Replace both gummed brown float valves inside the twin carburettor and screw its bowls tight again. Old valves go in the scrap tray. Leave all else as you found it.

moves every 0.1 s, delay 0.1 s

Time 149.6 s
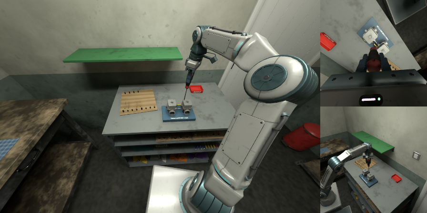C547 R547592386496600503430499428031e566537297

R528499501500552500500e498496493
R528507501500549500500
R523515501500541500500
R512522500500525499500
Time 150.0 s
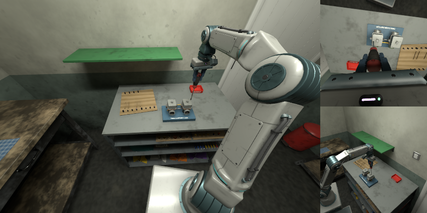C547 R557594386499600505401499484031e565536295

R504525500
R501517500
hold
hold
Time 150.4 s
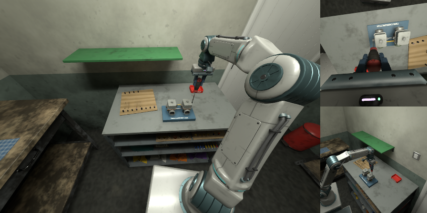C547 R560602386500600505400500498031e565536295

hold
R500502500500498500500
R500504500500496500500
R500504500
R499503500
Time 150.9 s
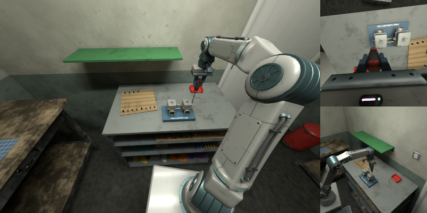C547 R560603386500600505400500495031e565536295

R499502499
R500502498
R500502497
R500502496
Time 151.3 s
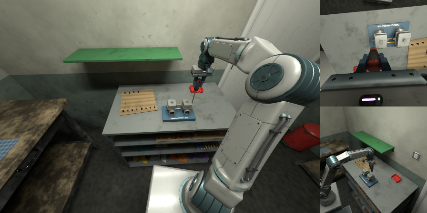C547 R560603386500600506400501495031e565536295

R500502495
R500502495
R500502496
R500501496
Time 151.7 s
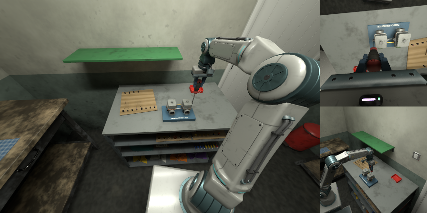C547 R560603384500600507400501495031e565535293

R500501500
R500502504
R500503504
hold
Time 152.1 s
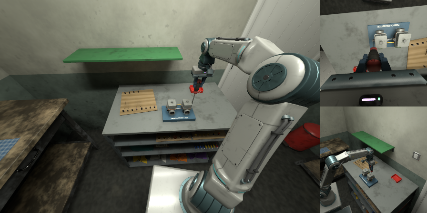C547 R560604385500600506400500495031e565535294

hold
R502502500500477501500
R504502500500454501500e517506501
R504502500500445501500e521509503
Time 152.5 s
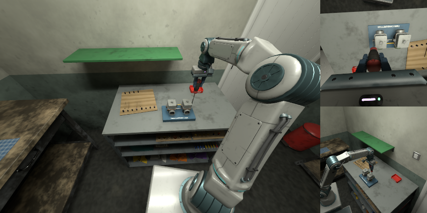C547 R560604385499600505402500483031e566536295

R502502501500444500500e520510506
R500502501500443499500
R502502502500443500500
R503502502500443501500
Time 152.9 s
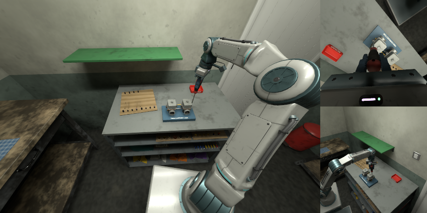C547 R561604386496600503454500411031e576541297

R500502503499443500500e520517513
R500502502500443500500
R499502501500444500500
R500502501500444501500
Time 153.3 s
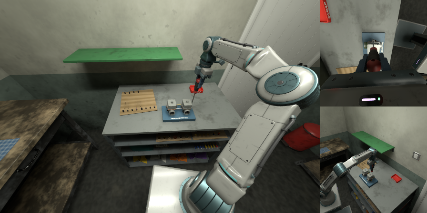C547 R561604387495600498525499403031e582546301

R498502502499443500500
R498502501499443500500
R498502501499443500500e511518512
R499502500499443501500
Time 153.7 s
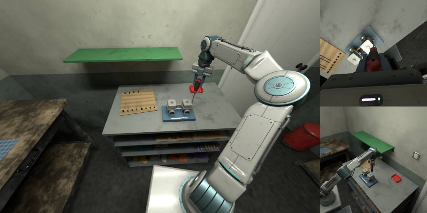C547 R560604388498600495588499452031e586552306

R499502500499448501500
R499498499
R500494498500499500500
R501494500499527500500
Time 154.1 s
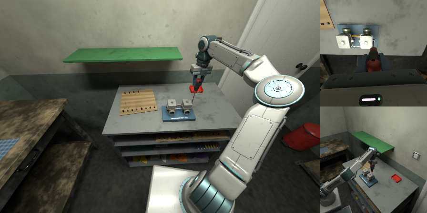C547 R559603388501600494599500515031e588556309

R502497500499546500500
R502499500500555500500
R502499498501556499500e494487489
R502499498500557499500
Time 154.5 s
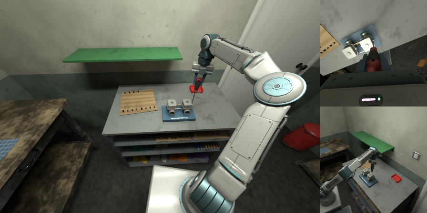C547 R560602388497600494587500451031e585551306

R502499498500557500500
R501499498500556500500
R501499497500556500500
R500500497500557500500e487486488
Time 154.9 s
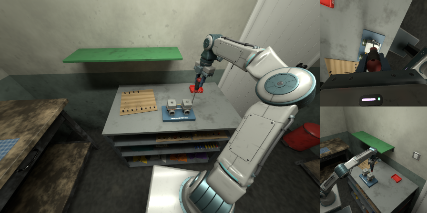C547 R561602387494600498532500405031e581547302

R498500498500557499500
R498499497500557499500
R499499498500556500500
R498499498500556500500
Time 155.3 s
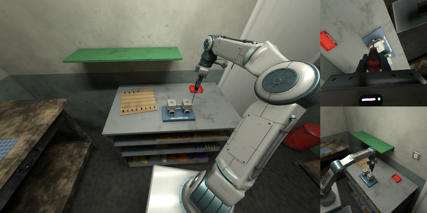C547 R561602386496600503442500419031e573539296

R498499499500557500500
R497499499500557500500e485493497
R498500500500557500500
R498500500500557500500
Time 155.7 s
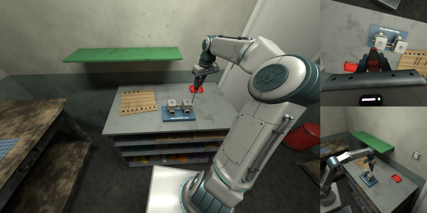C547 R560602385499600505402500478031e567536295

R497499501500556500500
R498499501500556500500
R499500502500557500500
R499500502500557500500e492502507
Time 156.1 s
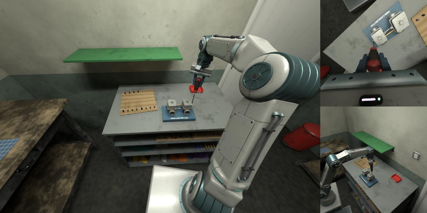C547 R559602386503600504418500558031e561535296

R498500503500557500500
R500500503500557500500
R500500502500557500500
R501499503500557500500
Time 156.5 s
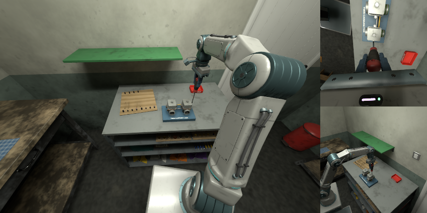C547 R558602387505600500489501599031e557536299

R501499502500556500500
R500500503500556499500
R500500502500557499500e497503506
R502500501500557500500
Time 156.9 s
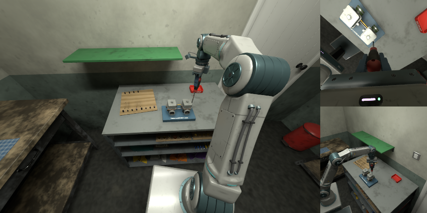C547 R559602388504600496566501575031e553537302

R503500501500553500500
R502501500500533500500
R501503500500512500500
R501504499500502500500
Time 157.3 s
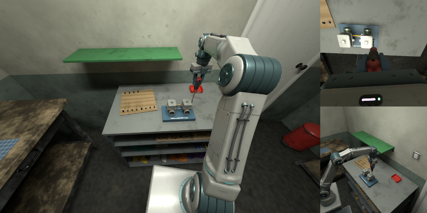C547 R559602388501600494599500515031e552538304

R500504500
R499502499
R500501498500500500500
R500501496
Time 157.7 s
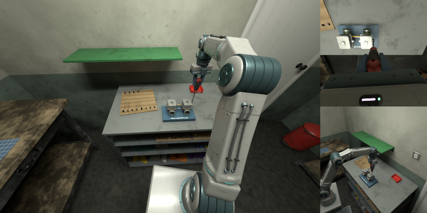C547 R560603388501600494599500513031e552538304

R500501496
R500501496
R501501496
R501501495
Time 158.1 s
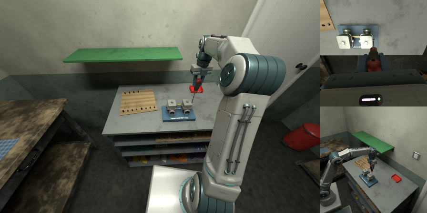C547 R560603387501600496599500513031e552537302

hold
R500502500
R500503504
R500503504
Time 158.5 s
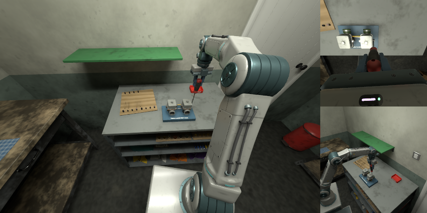C547 R560603387501600496599500513031e552537302

hold
hold
R499501500500477500500
R498501499500453500500
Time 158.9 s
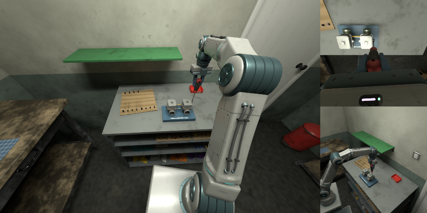C547 R560604388501600494599500513031e552538304

R498501499500443500500
R498501498500442500500
R499501498500442500500e509498493
R499501497500442500500
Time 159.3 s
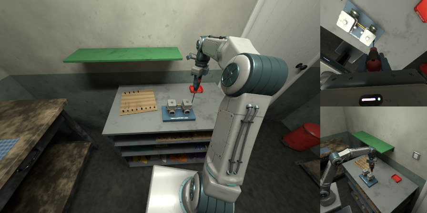C547 R559604387505600496563500577031e553537302

R501501497500442501500
R500502499499442500500
R501502499499443500500
R501502498500443500500
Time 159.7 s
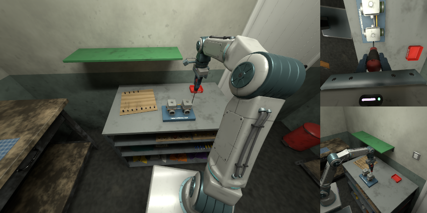C547 R558603386506600501483500599031e557536298

R501502498500442500500e514498493
R502502498500442500500
R504502500499442501500
R502502500499442500500
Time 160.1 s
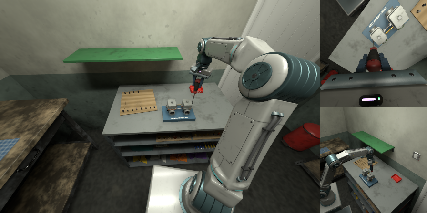C547 R559604386503600505415500553031e562535295

R503502500500443500500
R502502500500443500500e518506501
R502502500500442500500
R502502501500442500500
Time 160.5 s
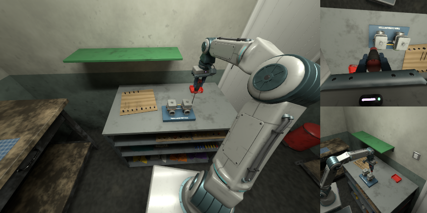C547 R560604385498600505404500472031e568537295

R502502502499442500500
R502502503499442500500e522515511
R502502503499443501500
R502502501500443501500
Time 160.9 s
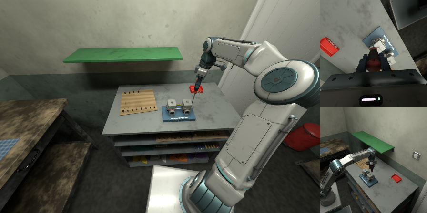C547 R561604386496600502459500409031e576541298

R501502502500442501500
R500502501500442500500
R499502503499443500500e515519514
R499502502499443500500
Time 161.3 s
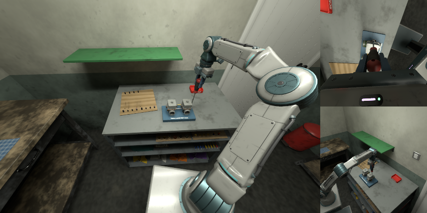C547 R561604387495600497551500414031e584549304

R500502502499442501500
R499502500500442501500
R498502499500443500500
R498502501499447500500e507514509
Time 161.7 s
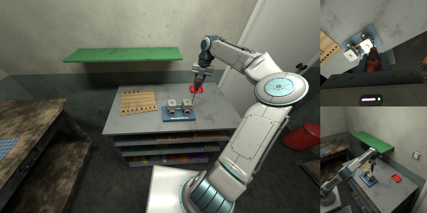C547 R560604388498600494596500471031e587554307

R499498501
R500494500499500500500
R502494499500528500500
R503496499500547500500e495491494
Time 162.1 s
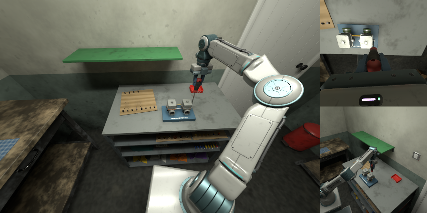C547 R559603388500600493599500513031e588556309

R503499500500555500500e495489491
R501499499500556499500
R500499498500556499500
R502499498500556500500
